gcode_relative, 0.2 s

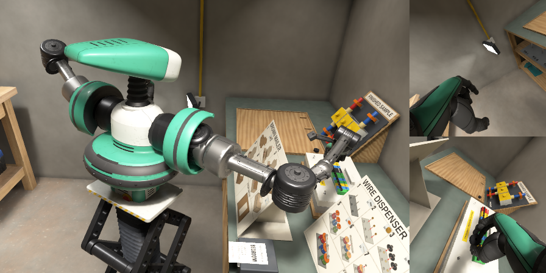R 427 -545 181, 2 -1 -100, 97 24 1, 19, tips 15 31 124, 23 66 126, 6 64 125, -10 42 58, -22 41 52. L 400 288 252, 1 -1 -100, -83 -56 -1, 38, tips 15 -10 124, 16 -83 126, 7 -44 74, -10 -41 66, -21 -39 59. Base. Camera -613 -627 826, 75 45 -49, 53 -85 3

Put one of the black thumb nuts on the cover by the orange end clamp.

T1 G91 G1 X0.0 Y0.0 Z0.0 A0.0 B0.0 C0.0 S4.6
T1 M100 (thumb) -0.1 -3.5 1.2
T1 M100 (index) 1.0 2.1 0.2
T1 M100 (ring) 0.0 0.7 -1.0
T1 M100 (little) -0.1 0.2 -1.1
M100 (base) -14.2 -6.0 -1.2
